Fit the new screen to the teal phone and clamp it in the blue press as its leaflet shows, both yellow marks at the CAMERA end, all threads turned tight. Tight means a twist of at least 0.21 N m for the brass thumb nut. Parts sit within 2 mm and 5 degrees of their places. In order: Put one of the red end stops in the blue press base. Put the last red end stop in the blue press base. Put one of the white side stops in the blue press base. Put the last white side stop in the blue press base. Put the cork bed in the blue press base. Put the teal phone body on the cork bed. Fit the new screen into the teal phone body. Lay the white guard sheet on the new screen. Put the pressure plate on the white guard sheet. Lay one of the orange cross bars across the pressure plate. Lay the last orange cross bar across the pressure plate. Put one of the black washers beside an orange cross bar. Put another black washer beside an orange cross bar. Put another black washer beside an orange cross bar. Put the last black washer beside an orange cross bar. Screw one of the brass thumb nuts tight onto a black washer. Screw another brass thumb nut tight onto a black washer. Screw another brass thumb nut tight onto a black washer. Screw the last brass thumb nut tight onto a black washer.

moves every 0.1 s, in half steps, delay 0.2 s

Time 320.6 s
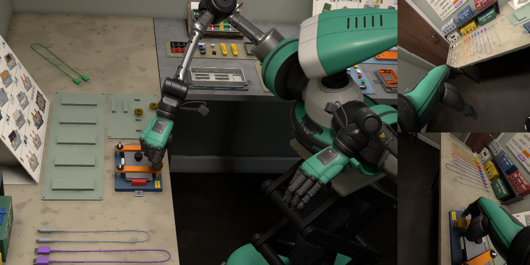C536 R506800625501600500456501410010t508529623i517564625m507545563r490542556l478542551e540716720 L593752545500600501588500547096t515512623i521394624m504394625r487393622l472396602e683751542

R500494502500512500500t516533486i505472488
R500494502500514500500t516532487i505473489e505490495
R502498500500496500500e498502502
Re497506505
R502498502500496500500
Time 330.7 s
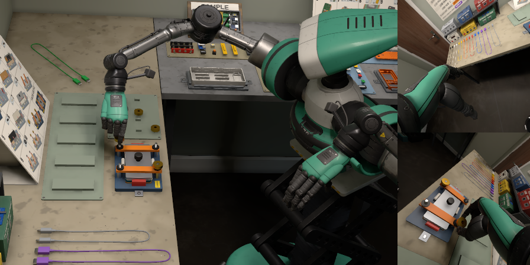C536 R476795647501600501515501401013t515528624i515566625m507545562r490543556l478542551e532735723 L593751545500600500588500547096t515512623i521394624m504394625r487393622l472396602e683751542

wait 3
R500500498502500500500
R503502495
R503506495502500500500
R502506498
R502508500
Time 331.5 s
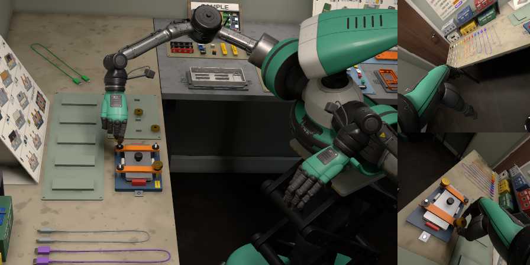C536 R476795647501600501515501401013t515528624i515566625m507545562r490543556l478542551e532735723 L593751545500600500588500547096t515512623i521394624m504394625r487393622l472396602e683751542

R502508500
R500508500
R500508500
R500506500
R500504500
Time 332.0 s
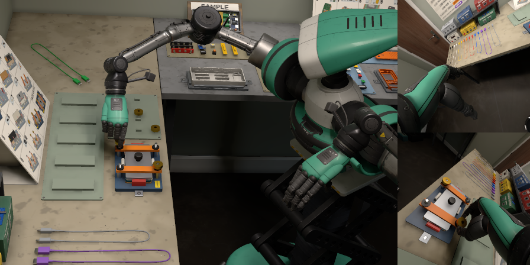C536 R476797646501600502515501401013t515528624i515566625m507545562r490543556l478542551e531735722 L593751545500600500588500547096t515512623i521394624m504394625r487393622l472396602e683751542

R500502500
hold
hold
R476502512t500506499i501495499
R454502526498500500500t500499500i500499500
R460502548i500499500
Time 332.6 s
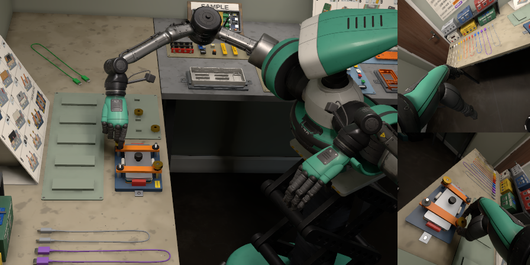C536 R476798646501600501515501401013t516528624i515566625m507545562r490543556l478542551e531736722 L593751545500600500588500547096t515512623i521394624m504394625r487393622l472396602e683751542

R490502561t500495501i500500499
R527498550498500500500t500494500i500505500m500499503r500499502l500499501
R553498525i500504500m500499505r500498503l500500502
R557500490i500503501m500499506r500498506l501498505
R542502460i500504501m500499505
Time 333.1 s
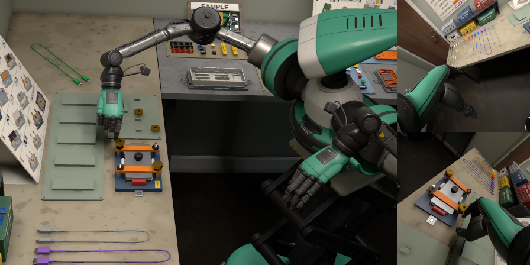C536 R473799657501600500514499401016t515524624i515568625m507544564r490542557l478541552e532738727 L593751545500600500588500547096t515512623i521394624m504394625r487393622l472396602e683751542

R505500446i500504501m500500502r500500502
R469500449i500506501m500500501r500500501
R444498473i499506500
R438500505i498503500
R462502537
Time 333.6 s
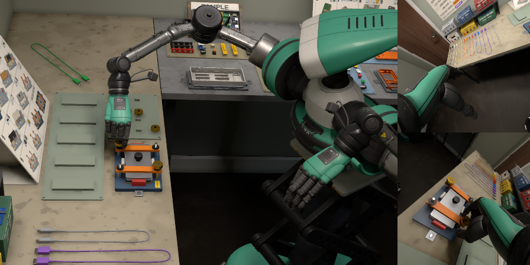C536 R477799648501600500515500401021t515523624i516573626m507544569r490540562l479540556e532737726 L594751545500600500588500547096t515512623i521394624m504394625r487393622l472396602e683751542

R493500554i500498500m500500501
R531498547m499500503r500500502l500500502
R553498525
R559500490i501498500r500500502
R544502460
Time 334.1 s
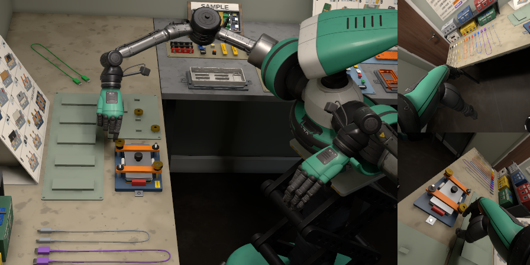C536 R473799657501600499514499401019t515522624i514570625m506543571r490540563l479540557e532739727 L593751545500600500588500547096t515512623i521394624m504394625r487393622l472396602e683751542

R507502446i500504500m500500501
R470500446i500506501
R446500471i499507501
R438500503
R462502537i499500500
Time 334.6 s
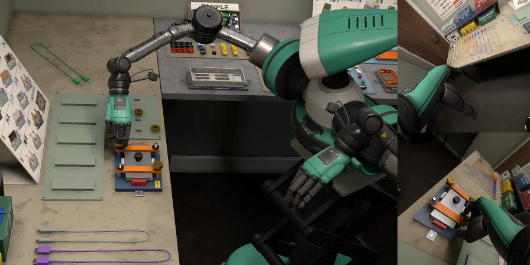C536 R477799648501600500515500401020t515522624i517573626m506543573r490540565l478540558e532737727 L594751545500600500588500547096t515512623i521394624m504394625r487393622l472396602e683751542

R493500554i499498500
R529498548m500500501r500500501l500500501e520486555
R553500525i500498499 Le500498500
R559500490i501498499
R546504459i501501500
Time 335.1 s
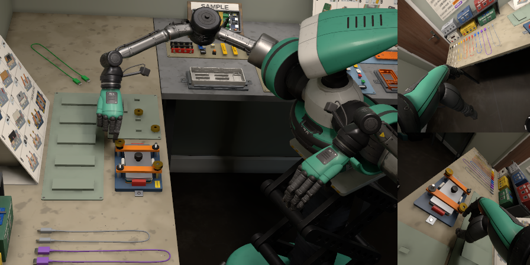C536 R472799657501600500514499401020t515522624i514571625m506543573r490540565l478540559e532739727 L593751545500600500588500547096t515512623i521394624m504394625r487393622l472396602e683750542

R504498442i500503501
R471500448
R446500473i499505501
R438500505i498502500
R462502537
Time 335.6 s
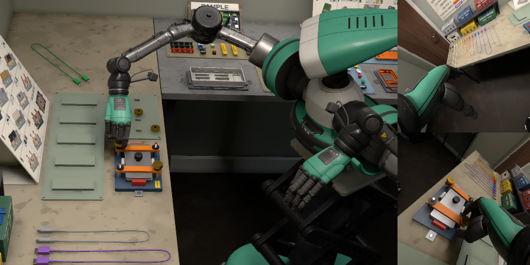C536 R477799648501600500515500401020t515522624i516573626m506543574r490540566l478540559e532737727 L594751545500600500588500547096t515512623i521394624m504394625r487393622l472396602e683751542

R493500554i499499500
R529498548i500499500
R553500525i500498500e527484558
R559502490i501498500e518482535
R546502459
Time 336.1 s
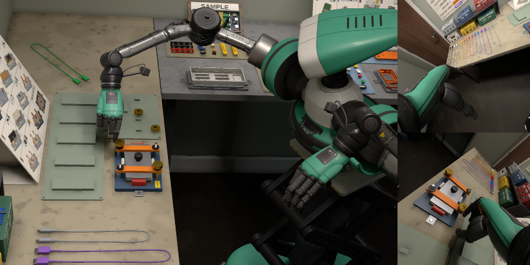C536 R472799657501600499514499401019t515522624i514571625m506543573r490540566l478540559e532739728 L593751545500600500588500547096t515512623i521394624m504394625r487393622l472396602e683751542

R508502444i500504500
R470500446i500506500
R446500473
R440500505
R464500537i499500500
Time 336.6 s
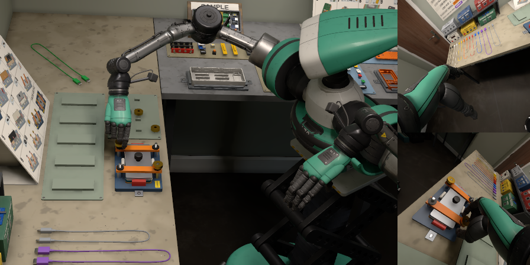C536 R477799648501600500515500401021t515522624i516573625m506543574r490540566l478540559e532737726 L594751545500600501588500547096t515512623i521394624m504394625r487393622l472396602e683751542

R494498556i499499500
R529498548i500498500
R553500525
R559502490
R546502459i500502501
